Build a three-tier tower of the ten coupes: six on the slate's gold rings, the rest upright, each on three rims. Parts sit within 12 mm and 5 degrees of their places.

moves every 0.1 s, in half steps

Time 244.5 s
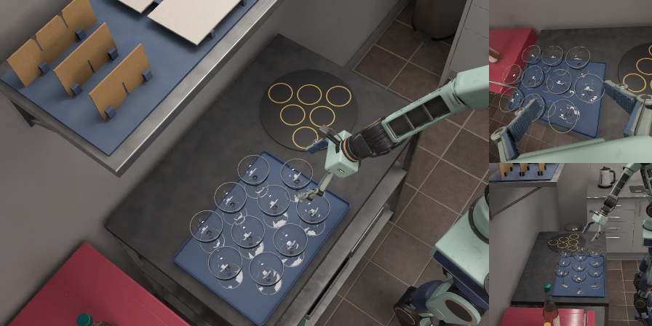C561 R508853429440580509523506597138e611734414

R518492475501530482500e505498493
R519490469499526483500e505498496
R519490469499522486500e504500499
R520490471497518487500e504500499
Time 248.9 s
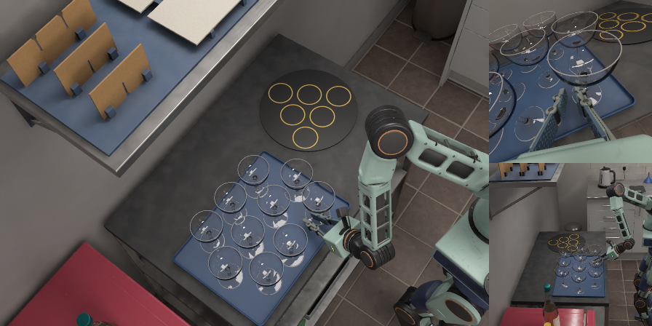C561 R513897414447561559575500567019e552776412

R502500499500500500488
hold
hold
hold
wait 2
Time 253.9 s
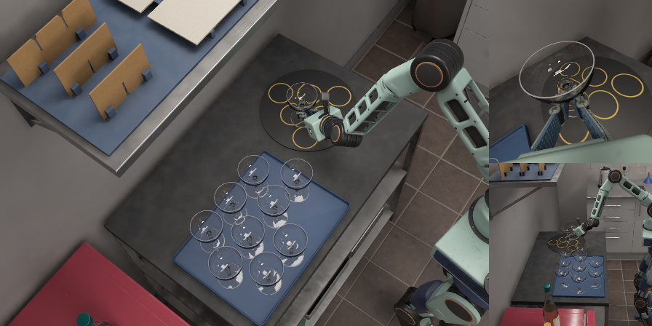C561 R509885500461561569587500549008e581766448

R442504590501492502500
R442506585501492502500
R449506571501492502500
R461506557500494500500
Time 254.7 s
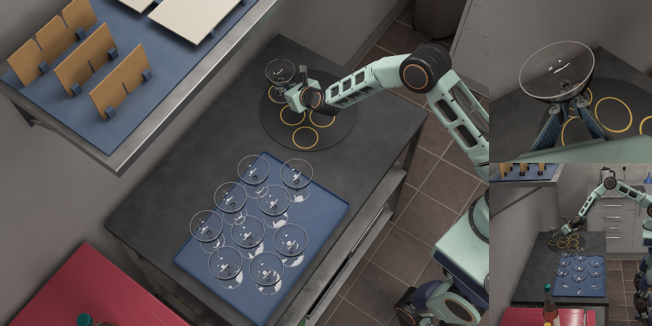C561 R494888526456561566583499556008e578778455

hold
hold
R498504507
R497508515
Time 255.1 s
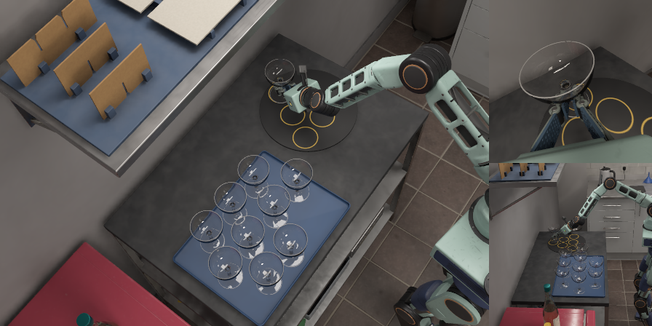C561 R494888526456561566583499556008e578779455

R496514524
R497520528
R499526524
R498524517
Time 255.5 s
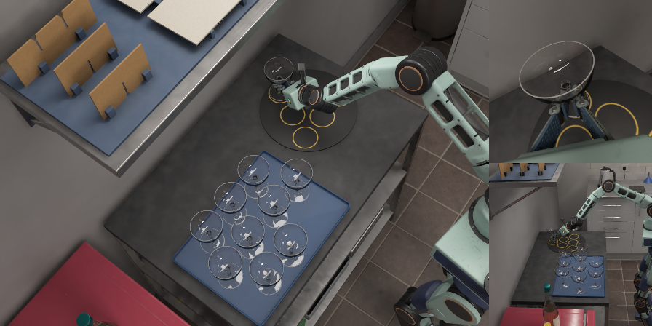C561 R493893532456561566583499556008e577784458

R497520510
R499518506
R500510503501500502500
R500506500
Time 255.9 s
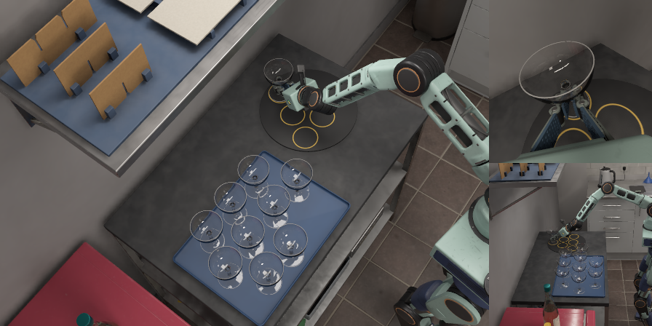C561 R492896533455560566583499556008e576788460

hold
R502502499
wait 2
R500502500500500500511
hold
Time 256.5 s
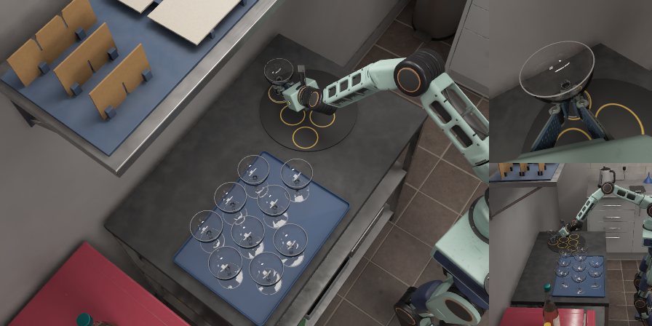C561 R492896533455560566583500556008e577789460

hold
hold
R503498495500500500521
R510494484
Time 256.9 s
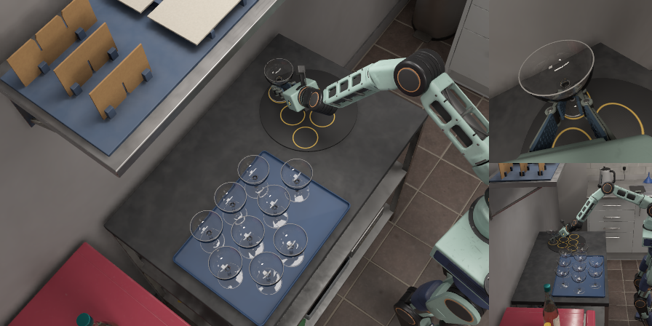C561 R493897533455560566583500556025e577789460

R521490468
R536484448e517458489
R546482433500502500500
R552482418500504500500
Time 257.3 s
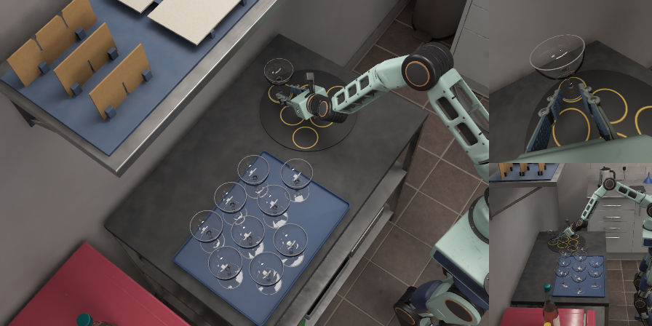C561 R500893522455560566583500556040e581780458

R553486412499506498500
R550490409499508498500
R549494404500508500500
R547498401500506500500
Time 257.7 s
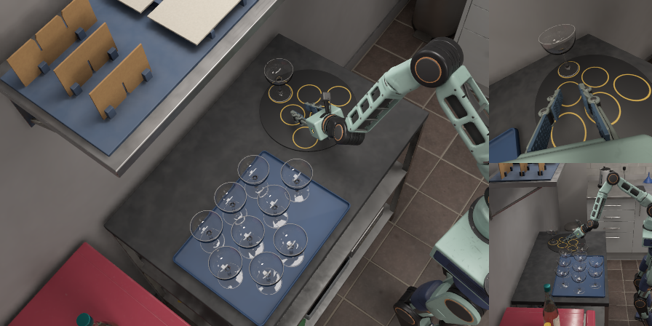C561 R511891501458560568585500552040e583771454

R545500403499506498500
R544502401499506498500
R544502401502506499500e471488467
R544502401502506499500
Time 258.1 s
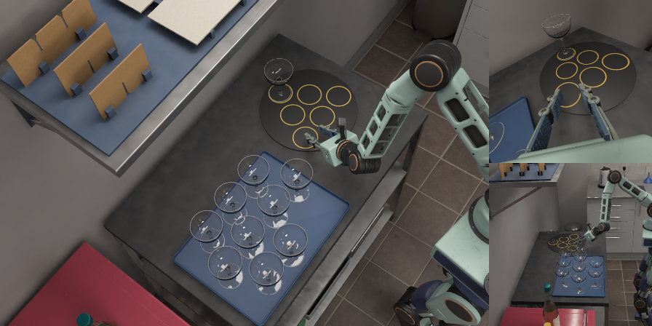C561 R521891480461560569587500549040e579768448

R541504401499506498500
R540504399499506498500
R534504399
R529506395
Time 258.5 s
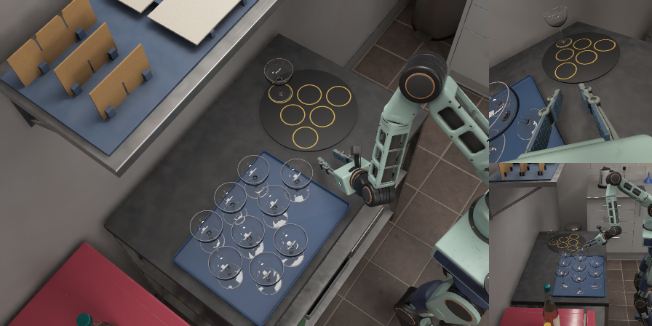C561 R528891461463561571589500546040e572768441

R517504397500498500500
R505502394500492500500
R487500403500484500500
R466498419500476500500
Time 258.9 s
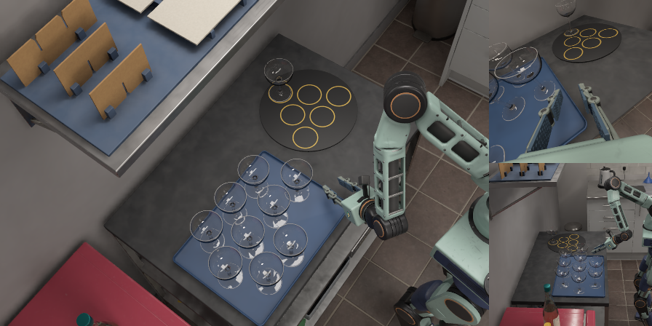C561 R530891435458560568585500552040e562772431

R455496444500474500500
R456494461499474498500
R466494476499478498500
R478496489500486500500
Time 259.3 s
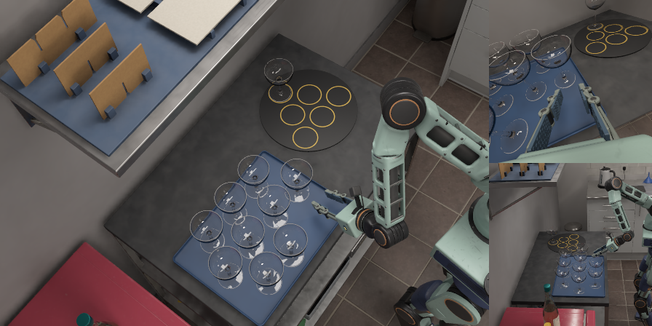C561 R521890426447561559575500567040e561771427

R488500494500492500500
hold
hold
hold
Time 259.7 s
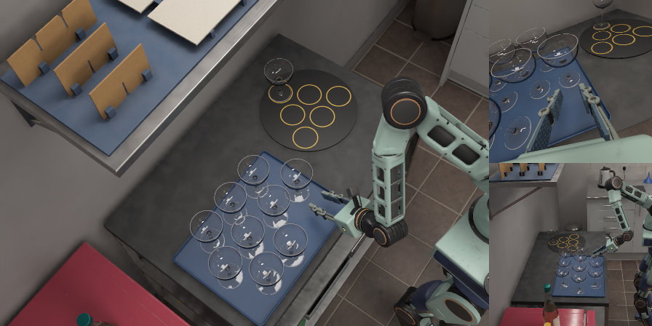C561 R520890425445561557572500569040e561771427

R493502508
R484506515
R470512529
R457518542
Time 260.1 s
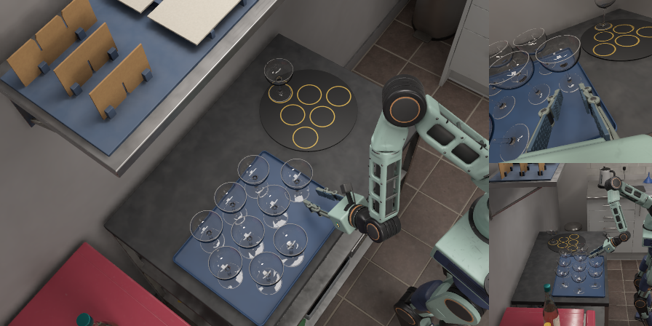C561 R516891428445560558572500569040e561772429

R452520549
R452520546
R460516540
R471512531498500501479
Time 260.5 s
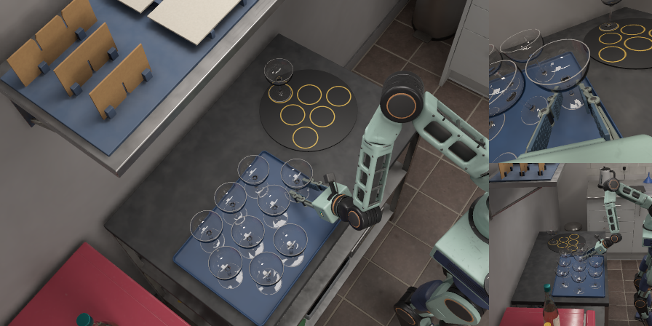C561 R505896439445561558572500569040e562775434

R481508521
R489506512
R494502505
hold
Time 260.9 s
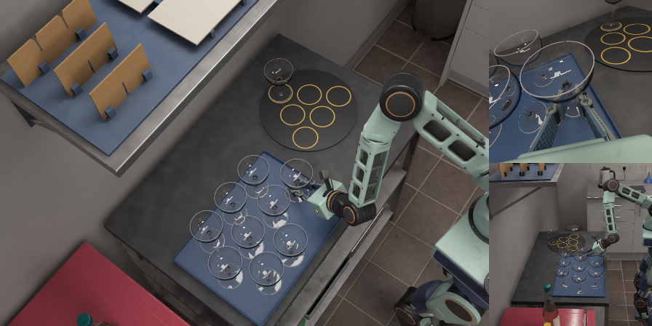C561 R503897442445561557572500569019e562776436

hold
R500500500500500500488
hold
hold
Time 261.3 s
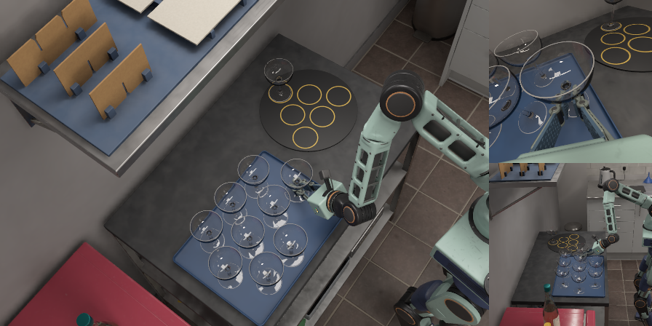C561 R503897442445561557572500569009e562776436

hold
hold
R500500500500500500497
hold
hold
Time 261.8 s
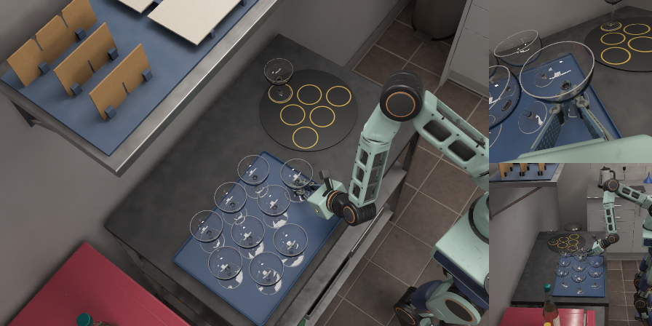C561 R503897442445561557572500569008e562776436

R500488500
R501474502
R508456514500504500500
R515450532500508500500
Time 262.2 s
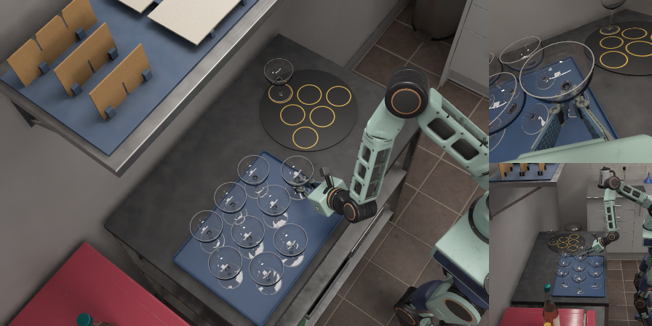C561 R504892443446561558573500568008e565771435

R520456561501508502500
R526470584500508500500
R527482601500510500500
R524490604500510500500
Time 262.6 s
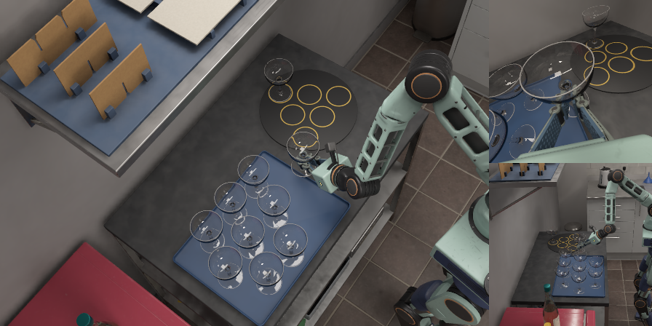C561 R509885460450561561578501563008e576763440

R521496606502510499500
R521498603502508499500
R520498605501508502500
R521500606501508502500
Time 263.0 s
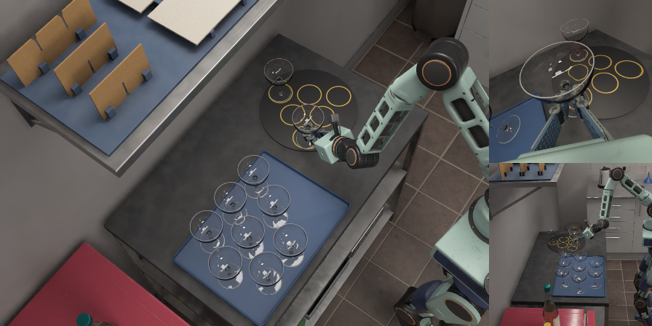C561 R513884483454560565582500558008e584763447

R521502606500508500500
R518502603500508500500
R520504605500508500500
R517506599500508500500
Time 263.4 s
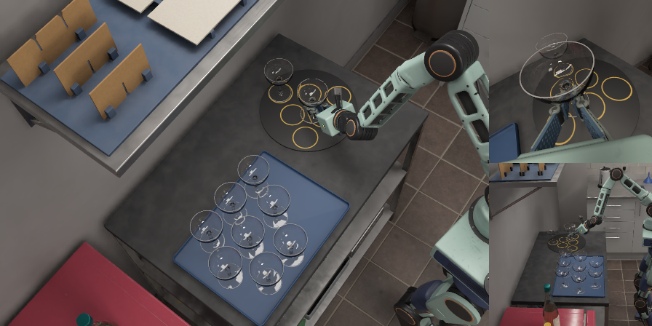C561 R517885504458561567585500553008e590765454

R515508586501506502500
R511508568501504502500
R509506547500504500500
R504504527
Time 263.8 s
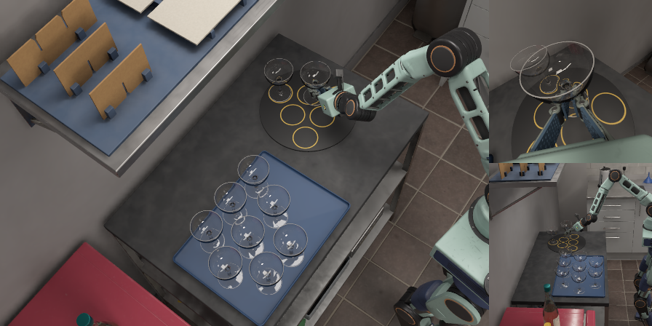C561 R521887522461561569587500549008e592770459

R500502510
hold
hold
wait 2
R497502505
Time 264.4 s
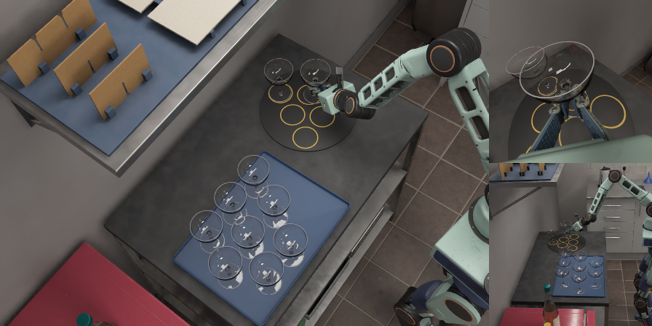C561 R521887524461561569587500549008e592770459

R492506512
R486516521
R483520524
R487524518
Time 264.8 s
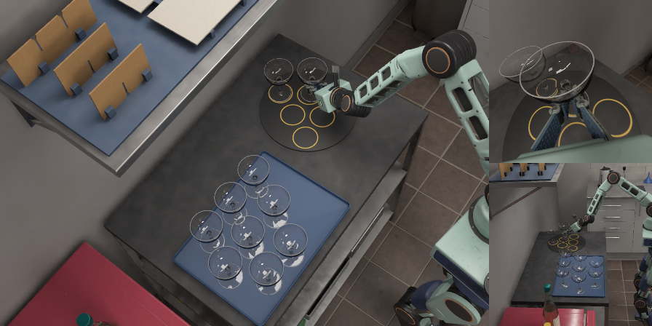C561 R518891528461561569587500549008e590774461

R490522513e485524507
R495520509
R498516504
R501512502
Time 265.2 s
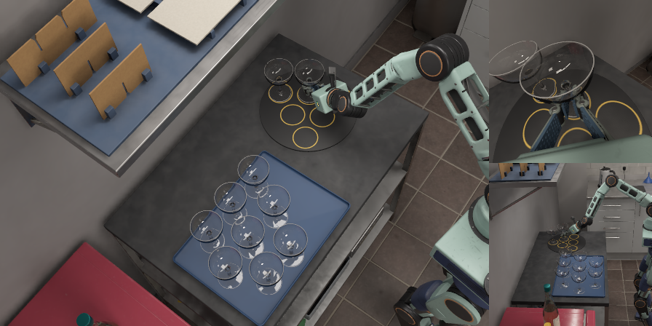C561 R517895530461561569587500549008e588779463

R500506500
R500502500
R500502500500502500500
hold
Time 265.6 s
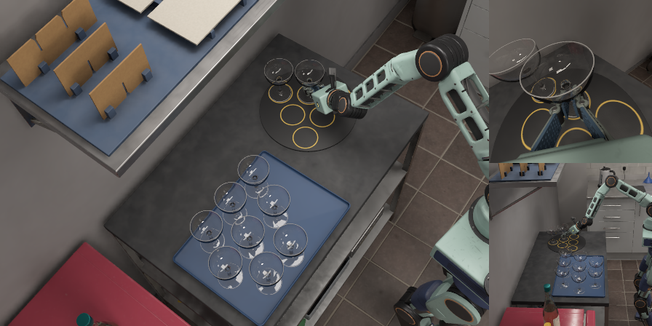C561 R517896530461561570587500549008e588780463

R499500498500500500500
R500502500500500500511
hold
hold
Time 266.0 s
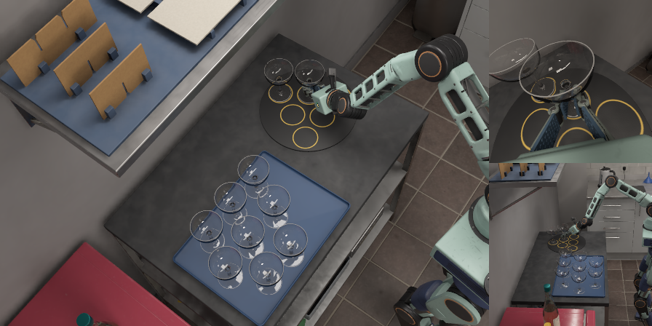C561 R517896530461561570587500548017e588780463

hold
R500498497500500500521
R506496488
R513494474
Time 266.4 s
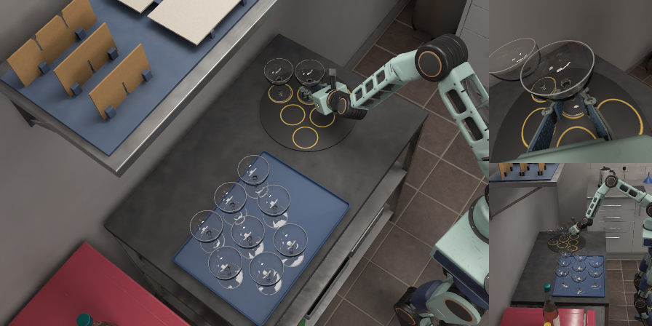C561 R517896530461561570587500548031e588779463

R528488455
R539482433
R540480412
R534484399500498500500
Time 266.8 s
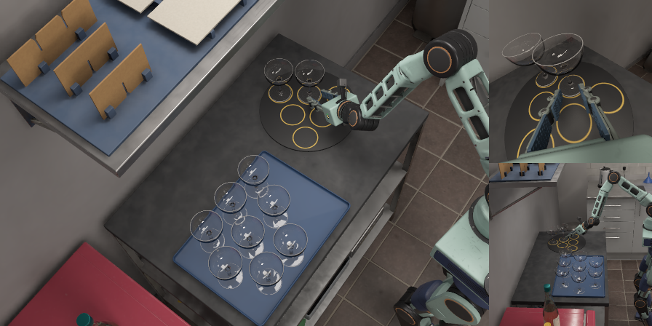C561 R524893515461560570587500549040e591772460

R525488393
R515492393500498500500e478478469
R508498388
R504500387499498498500
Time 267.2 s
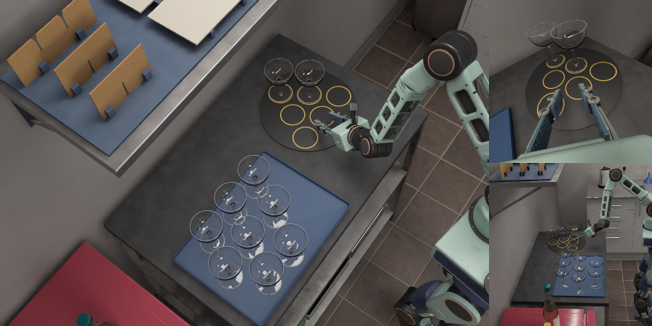C561 R528891491460560569587501550040e588767454

R503502388
R500502388
R498502389500498500500
R497502390500496500500
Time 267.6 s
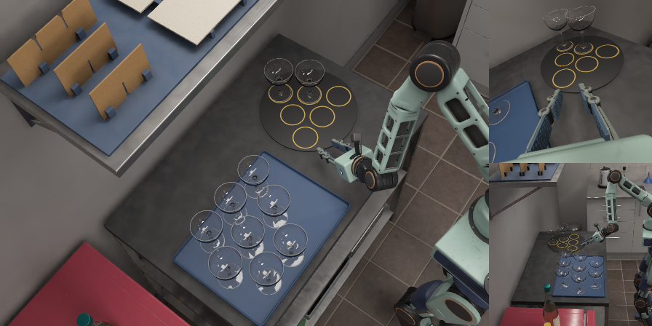C561 R528891467459561568586501551040e579768447

R495504388
R494504390499496498500
R495504388499494498500
R498502392500494500500
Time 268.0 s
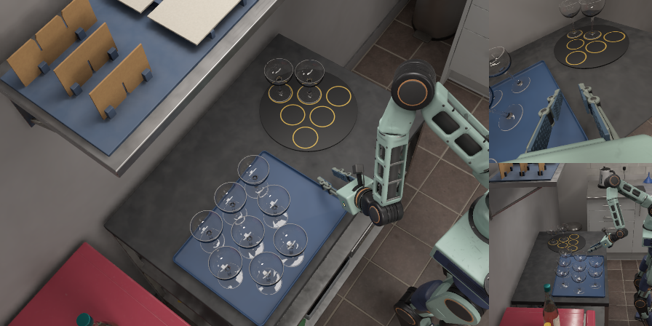C561 R527891445457561567584500554040e567772438

R501502389500492500500
R501502389500488500500
R499502390500486500500
R498500389500482500500
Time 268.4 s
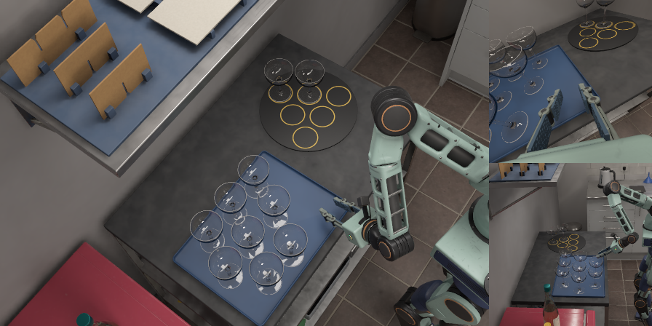C561 R527892417451561563579500561040e555778425

R493498388500474500500
R488498395499468498500
R481496403499464498500
R474496416500464500500
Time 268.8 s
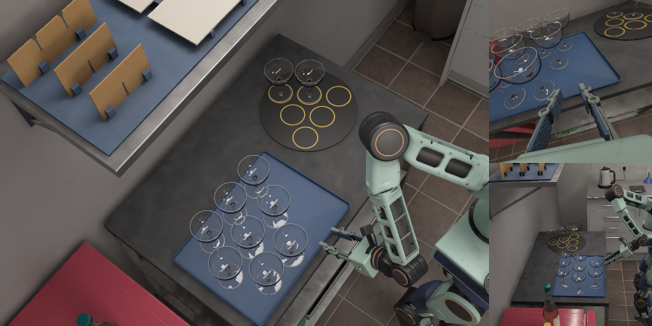C561 R525891394439561550563500577040e550780411

R473496434500468500500
R474496452500474500500
R481496469498482501500
R488498482498488501500
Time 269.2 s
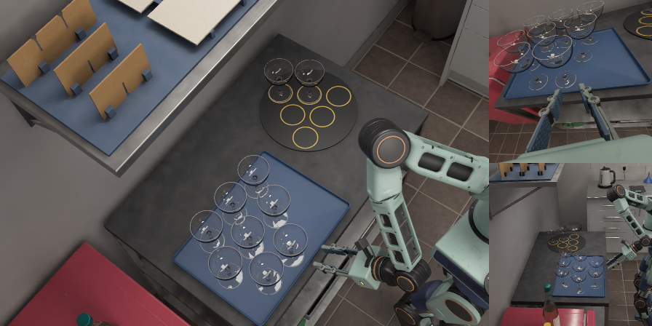C561 R519890382430561538547500588040e549779407

R494498492
hold
hold
hold
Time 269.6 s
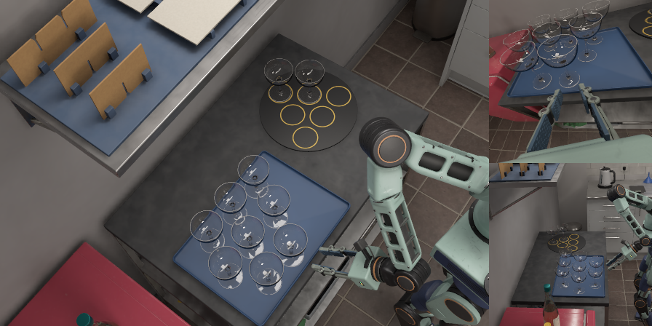C561 R518890381429561536545500589040e550778407

R491504505
R479508509
R460514517
R443520525
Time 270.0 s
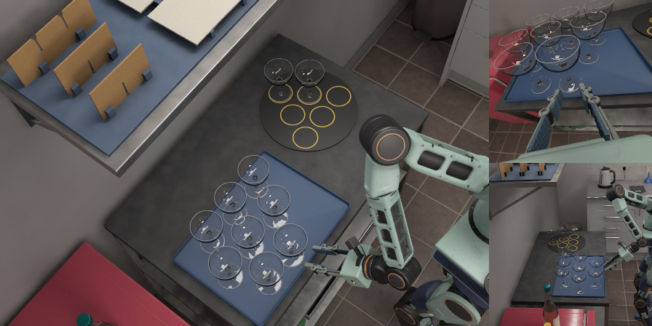C561 R512892384429561536545500589040e550779409

R437522530
R440520527
R449516523
R461512518499500498479
